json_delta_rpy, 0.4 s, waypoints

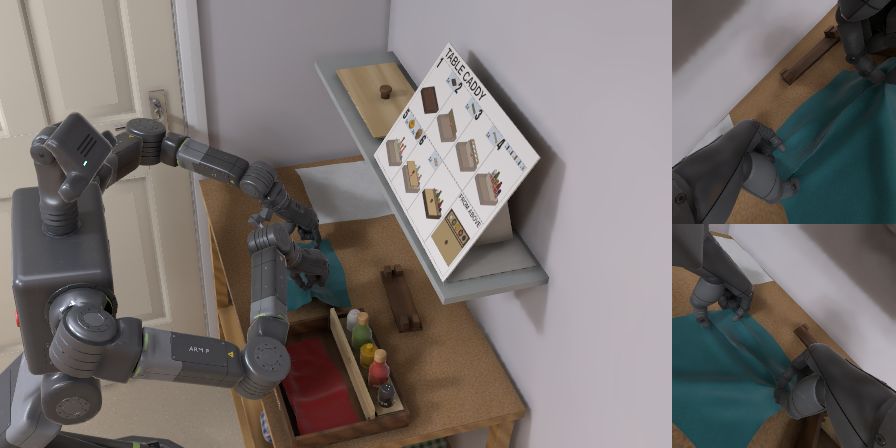R 511 92 55, -1 4 -100, 97 25 0, 0, tips 16 39 123, 17 53 123, 7 45 63, -10 43 56, -22 42 51. L 541 261 19, -2 -3 -100, -97 23 2, 26, tips 15 -19 125, 15 -76 126, 6 -44 74, -10 -40 66, -21 -40 59. Base. Camera 142 -1325 1468, 22 73 -64, 96 -28 2

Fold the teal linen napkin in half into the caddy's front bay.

{"right": {"position": {"x": 0.2, "y": 0.0, "z": -0.2}, "grip": 0.01, "thumb": {"thumb_x": 0.1, "thumb_y": 8.5, "thumb_z": -3.0}, "index": {"index_x": 1.2, "index_y": -7.3, "index_z": -3.1}, "middle": {"middle_x": 0.0, "middle_y": 0.0, "middle_z": -0.1}, "ring": {"ring_x": -0.1, "ring_y": 0.2, "ring_z": -0.1}, "little": {"little_x": 0.6, "little_y": -0.8, "little_z": 0.7}}, "left": {"position": {"x": -2.2, "y": -1.5, "z": -3.0}, "rotation": {"roll": 0.0, "pitch": -0.9, "yaw": 0.0}, "grip": 0.25, "thumb": {"thumb_x": 0.0, "thumb_y": -2.5, "thumb_z": 0.0}, "index": {"index_x": 0.4, "index_y": 4.5, "index_z": 0.0}, "middle": {"middle_x": -0.3, "middle_y": 0.0, "middle_z": -0.5}, "ring": {"ring_x": 0.0, "ring_y": 0.0, "ring_z": 0.1}, "little": {"little_x": 0.3, "little_y": 0.0, "little_z": 0.1}}}
